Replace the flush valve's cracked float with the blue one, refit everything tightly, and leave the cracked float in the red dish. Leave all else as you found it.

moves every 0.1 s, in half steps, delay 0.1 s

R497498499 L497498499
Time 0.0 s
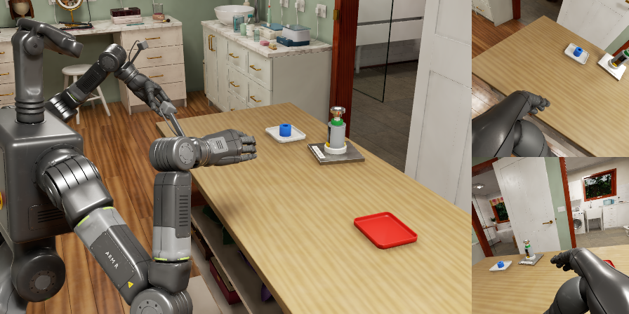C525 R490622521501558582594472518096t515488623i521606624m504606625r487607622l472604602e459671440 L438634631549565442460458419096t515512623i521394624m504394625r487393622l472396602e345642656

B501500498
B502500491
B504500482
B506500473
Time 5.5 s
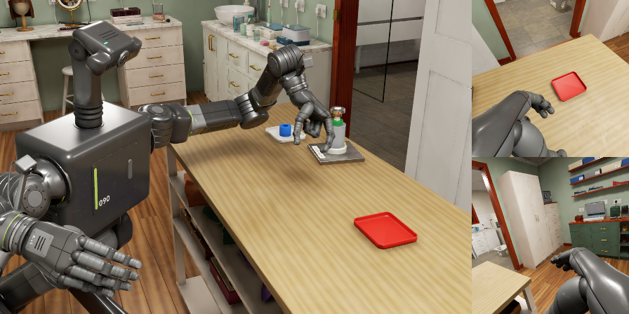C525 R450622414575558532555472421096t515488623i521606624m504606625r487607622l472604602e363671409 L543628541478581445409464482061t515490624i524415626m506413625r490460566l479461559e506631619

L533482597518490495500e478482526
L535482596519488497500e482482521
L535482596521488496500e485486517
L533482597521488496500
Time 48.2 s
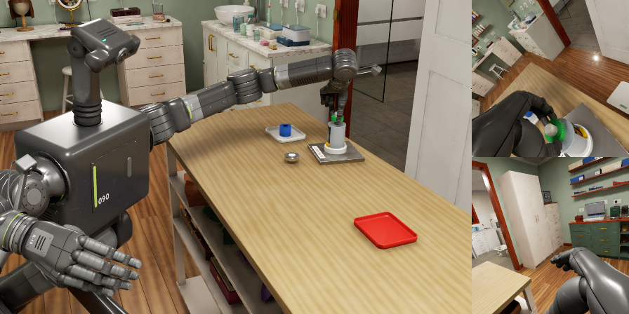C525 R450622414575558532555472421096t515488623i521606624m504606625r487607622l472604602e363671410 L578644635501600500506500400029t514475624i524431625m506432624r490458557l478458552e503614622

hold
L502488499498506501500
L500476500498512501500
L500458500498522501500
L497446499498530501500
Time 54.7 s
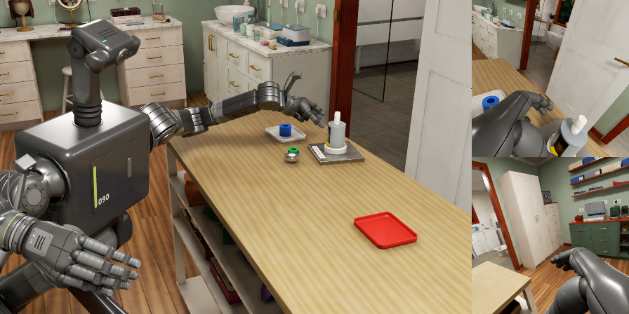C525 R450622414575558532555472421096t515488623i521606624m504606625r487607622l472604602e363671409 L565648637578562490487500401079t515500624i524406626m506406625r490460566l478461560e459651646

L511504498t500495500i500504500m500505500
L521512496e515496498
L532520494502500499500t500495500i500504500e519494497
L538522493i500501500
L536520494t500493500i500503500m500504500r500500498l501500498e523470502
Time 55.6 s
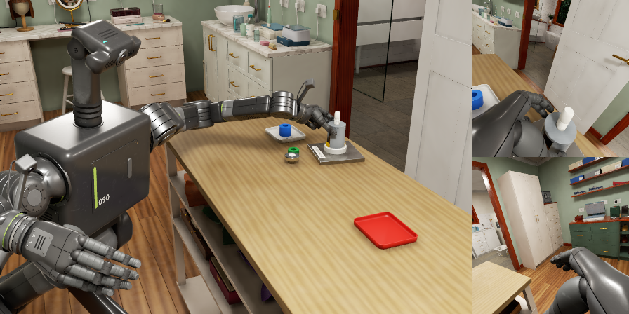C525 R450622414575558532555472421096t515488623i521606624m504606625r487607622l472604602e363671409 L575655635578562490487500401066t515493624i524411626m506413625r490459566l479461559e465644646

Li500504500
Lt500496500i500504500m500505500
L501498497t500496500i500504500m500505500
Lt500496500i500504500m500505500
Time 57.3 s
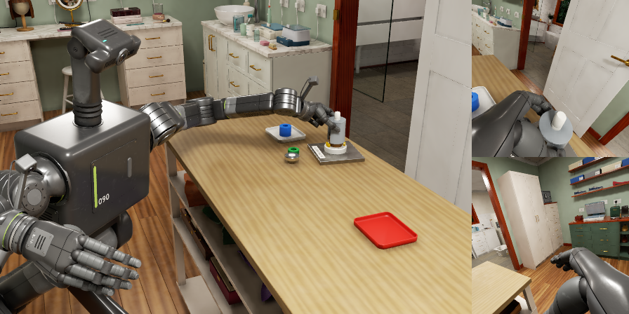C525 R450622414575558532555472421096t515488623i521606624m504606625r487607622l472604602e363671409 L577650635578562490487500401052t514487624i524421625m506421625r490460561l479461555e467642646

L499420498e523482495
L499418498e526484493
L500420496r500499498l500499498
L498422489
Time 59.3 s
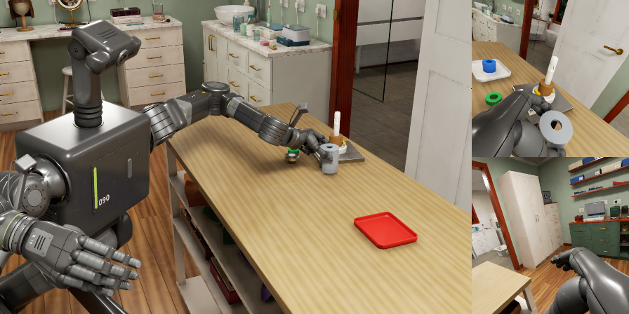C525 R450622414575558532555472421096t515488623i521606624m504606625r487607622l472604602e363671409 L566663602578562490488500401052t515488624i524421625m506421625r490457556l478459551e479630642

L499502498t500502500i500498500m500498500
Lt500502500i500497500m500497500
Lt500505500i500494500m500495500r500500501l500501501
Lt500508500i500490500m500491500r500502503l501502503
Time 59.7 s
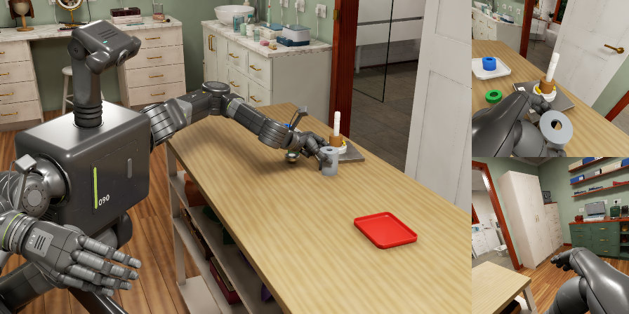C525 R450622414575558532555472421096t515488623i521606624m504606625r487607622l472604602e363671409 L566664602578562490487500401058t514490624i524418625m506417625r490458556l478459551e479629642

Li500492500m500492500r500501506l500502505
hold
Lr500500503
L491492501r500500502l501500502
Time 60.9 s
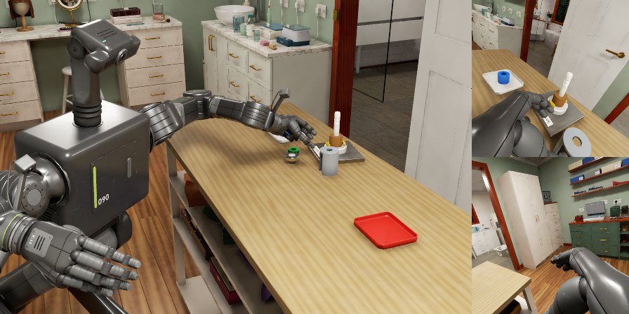C525 R449622414575558532555472421096t515488623i521606624m504606625r487607622l472604602e363671409 L553653608577563489486500401067t515494624i524412626m506413625r490460566l478461559e465636648

L544492595502512503500t500496500i500502500m500503500r500500499e457528503
L544506593502512503500t500501500m500499500r500500501e466520503
L540516586502512503500m500499500e475512502
L531518568502510503500m500499500
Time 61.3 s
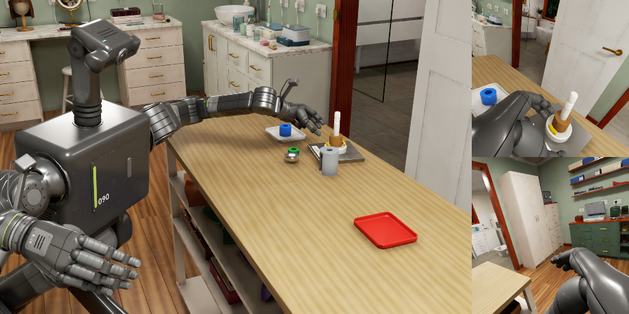C525 R450622414575558532555472421096t515488623i521606624m504606625r487607622l472604602e363671409 L563652629573566482476500403063t515492624i524414626m506414625r490460566l479461559e455642649

L524514549501506502500
L513508525
L505502508500500500500
hold
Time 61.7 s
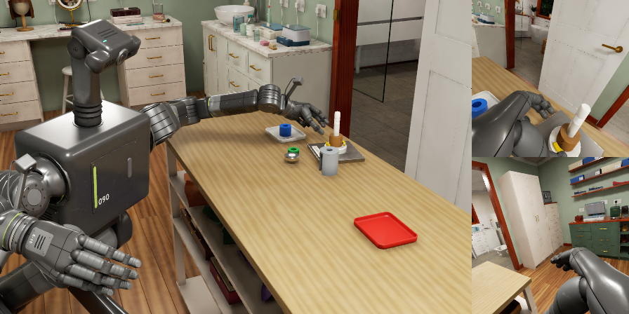C525 R450622414575558532555472421096t515488623i521606624m504606625r487607622l472604602e363671409 L566655638571567479472500404064t515492624i524414626m506414625r490460566l479461559e453642649

hold
hold
hold
L514510491t500496500i500503500m500504500
L527520487t500495500i500505500m500505500
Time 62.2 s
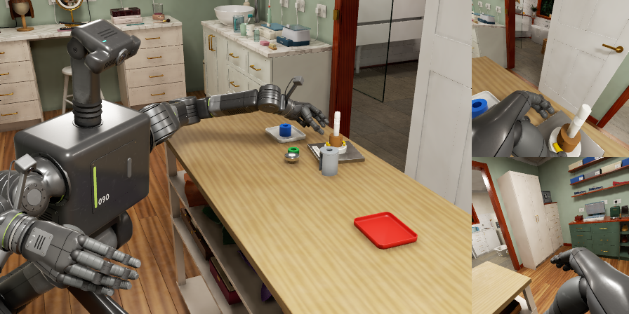C525 R450622414575558532555472421096t515488623i521606624m504606625r487607622l472604602e363671409 L567655638571567479472500404064t515492624i524414626m506414625r490460566l479461559e453642649

L536526486m500505500
L537528488t500497500i500501500m500501500r500500499
L533526489t500492500i500503500m500503500r500500497l500500498
L527520490t500497500i500504500m500504500r500500499l499500500
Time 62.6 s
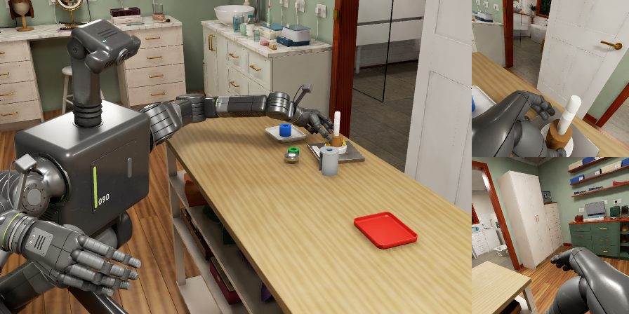C525 R450622414575558532555472421096t515488623i521606624m504606625r487607622l472604602e363671409 L573660636571567479472500404054t515488624i524418626m506418625r490460566l479461559e459640649

L516510492t500496500i500505500m500505500r500500501l500500501
L507504496t500497500i500505500m500505500l500500501
L503500498500502500500i500505500m500505500
L501498497t500496500i500505500m500505500
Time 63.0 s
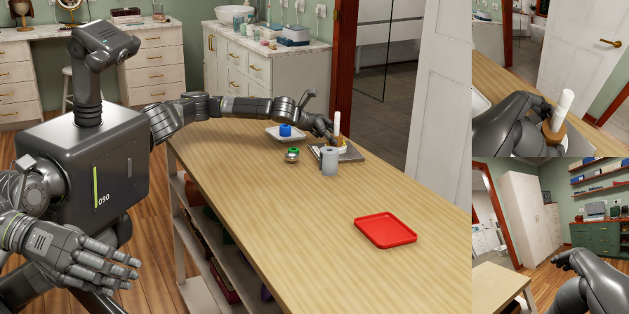C525 R450622414575558532555472421096t515488623i521606624m504606625r487607622l472604602e363671409 L577663635571567479472500404043t515482624i524424626m506424625r490460566l479461560e462638648

Lt500496500i500506500m500505500
Lt500496500i500506500m500502500
Lt499500500i500502500m500501500
Lt500496499i499503499m500502499r500500499
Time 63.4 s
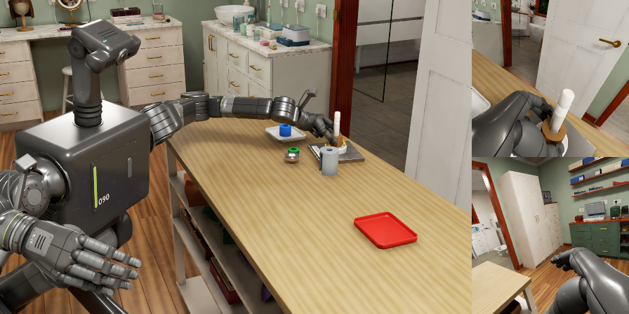C525 R450622414575558532555472421096t515488623i521606624m504606625r487607622l472604602e363671409 L577663635571567478471500404037t515479625i524428626m506427626r490460566l479461559e462638648

Lt501491498i499505498m500505498r500500497l500500498
Lt501488497i499507498m500506498l501500497
Lt501489498r500500497
Lr500500497l501499497
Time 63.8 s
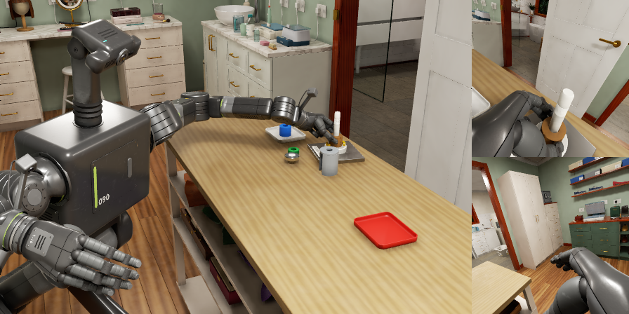C525 R450622414575558532555472421096t515488623i521606624m504606625r487607622l472604602e363671409 L577663635571567478471500404035t515478624i524428625m506428625r490460564l479461557e462638648

Lr500500497
Lr500500497l501499498
L499490498r500500497l500500498
L499478498e503506498
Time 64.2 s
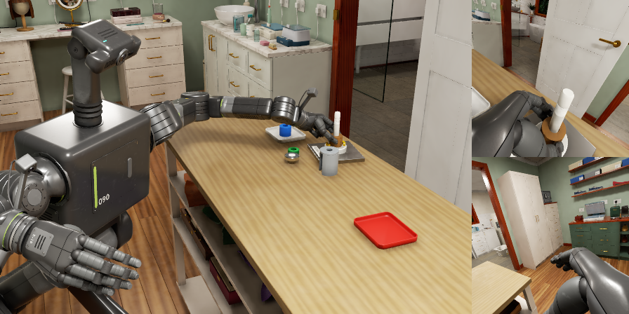C525 R450622414575558532555472421096t515488623i521606624m504606625r487607622l472604602e363671409 L577663635571567478471500404035t515478624i524428625m507428625r490460560l479460555e462638648

L499460498r500499497l500500498
L499444498
L501430497
L501422497r499499499l500499499
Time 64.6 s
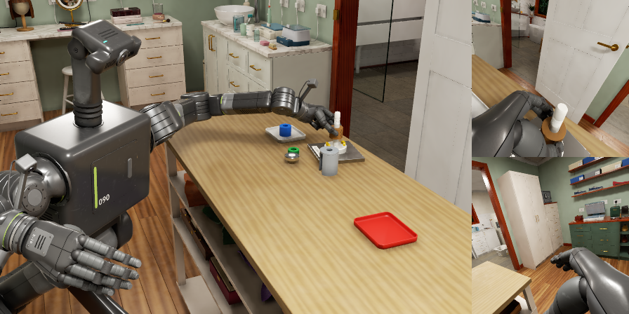C525 R450622414575558532555472421096t515488623i521606624m504606625r487607622l472604602e363671409 L577656635571567478471500404035t515478624i524428625m507428625r490459557l479460552e463638648

L499420498
L499420498
L500422493r500499499l500499499e528490492
L500424486500502500500
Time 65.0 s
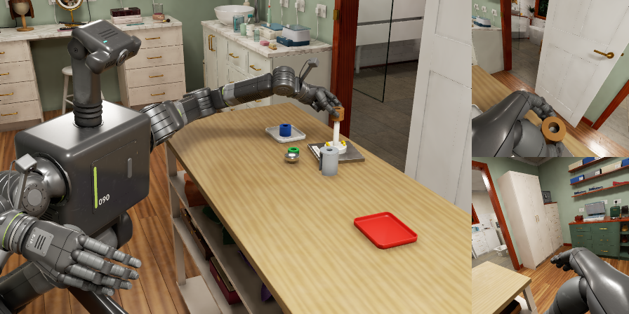C525 R450622414575558532555472421096t515488623i521606624m504606625r487607622l472604602e363671409 L577638635571567478471500404035t515478624i524428625m506428625r490458557l478459552e466635647

L503446463500506500500
L504482431500512500500
L505510407500518500500
L506526397500522500500
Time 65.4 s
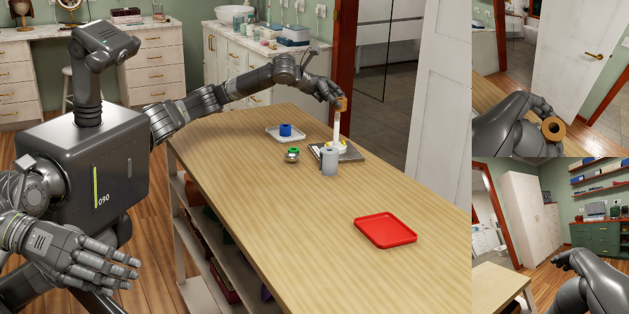C525 R450622414575558532555472421096t515488623i521606624m504606625r487607622l472604602e363671409 L577630627570567475467500406035t515478624i524428625m507428625r490458556l478458551e471633646

L505530395500522500500
L503530396500522500500
L505528395500522500500
L506530397500522500500
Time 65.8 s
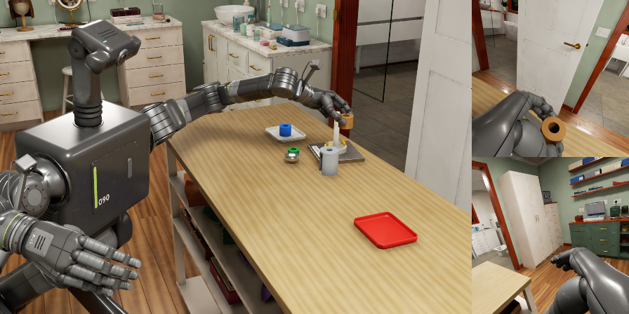C525 R450622414575558532555472421096t515488623i521606624m504606625r487607622l472604602e363671409 L578637602565567464451500413035t515478624i524428625m507428625r490458556l478458551e475630644

L506530397500522500500
L504528398500522500500
L503528396500522500500
L503528396500522500500
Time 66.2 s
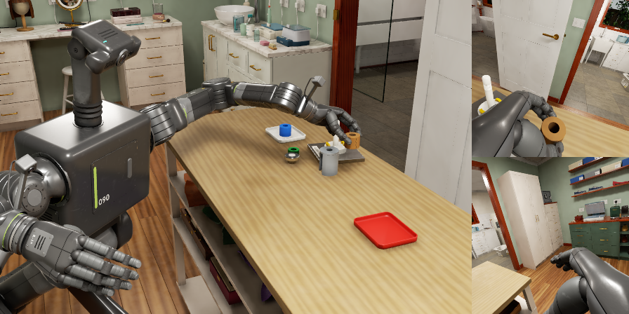C525 R450622414575558532555472421096t515488623i521606624m504606625r487607622l472604602e363671409 L579643581558567454438500422035t515478624i524428625m507428625r490458556l478458551e482625641

L505530395500522500500
L506530397500522500500e552472462
L506528397500522500500e551470458
L504526398500520500500e552474455
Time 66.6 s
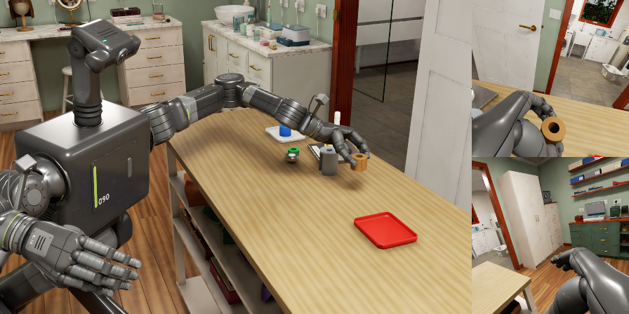C525 R450622414575558532555472421096t515488623i521606624m504606625r487607622l472604602e363671409 L579650558550567446426500432035t515478624i524428625m507428625r490458556l478458551e492621634

L504530398500520500500e552480448
L506528397500522500500e550482445
L505526400498522501500e549484438
L503528404500520500500
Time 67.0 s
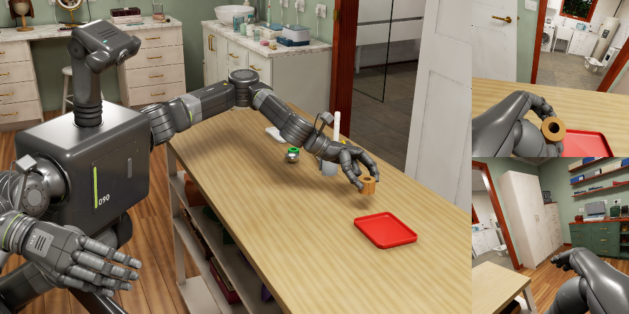C525 R450622414575558532555472421096t515488623i521606624m504606625r487607622l472604602e363671409 L580656536541567439417500445035t515478624i524428625m507428625r490458556l478458551e502616623

L504522420499516498500
L501516442500512500500
L501506468500508500500
L500500488
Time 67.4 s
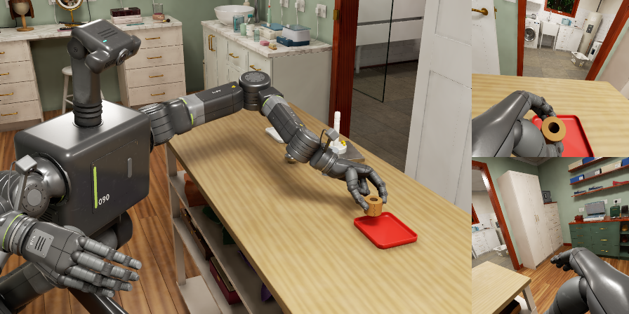C525 R450622413575558532555472421096t515488623i521606624m504606625r487607622l472604602e363671409 L580661521534568435411500454035t515478624i524428625m507428625r490458556l478458551e510615612

hold
hold
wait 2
L498496504
hold
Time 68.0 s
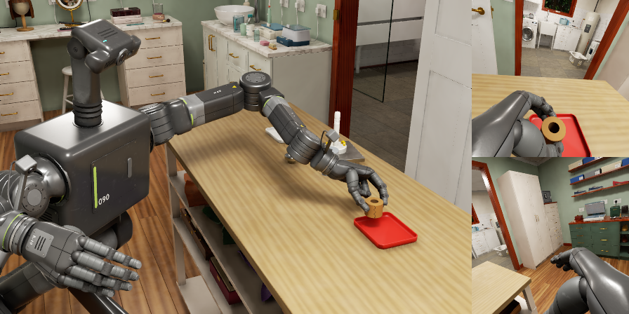C525 R450622414575558532555472421096t515488623i521606624m504606625r487607622l472604602e363671409 L580661520534567434411500455035t515478624i524428625m507428625r490458556l478458551e511615611

hold
hold
L506506494
L511514488
L519522481498498501500
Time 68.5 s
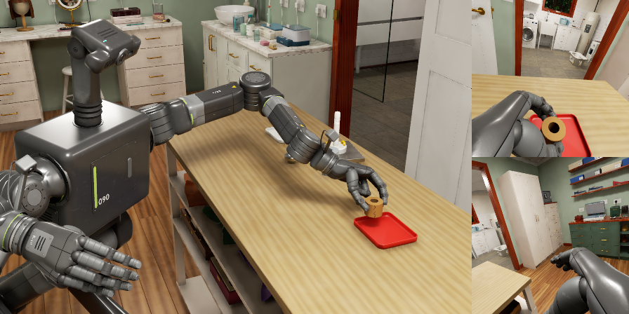C525 R450622414575558532555472421096t515488623i521606624m504606625r487607622l472604602e363671409 L581661520534567434411500455035t515478624i524428625m507428625r490458556l478458551e511615611

L522526479e517504470
L516530485e514508474
L507528496t501492499i500505500m499504499e508506486
L500520500499500498500t500497500i500502500m500501500e502508496
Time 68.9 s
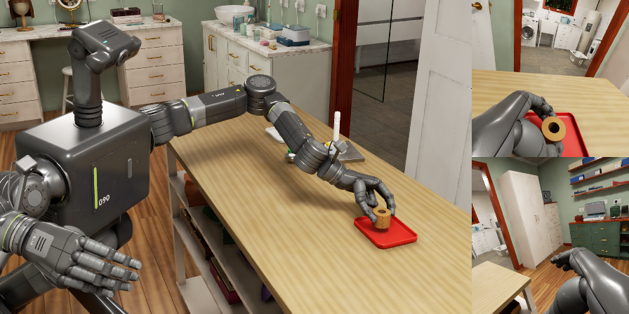C525 R450622414575558532555472421096t515488623i521606624m504606625r487607622l472604602e363671409 L584666516534567434411499454035t515478624i524428625m507428625r490458556l478458551e514616605

L498514501t500501500i500499500m500499500
Lt500501500i500498500m500498500
L498500501t500501500i500498500m500498500
Lt500502500i500497500m500497500
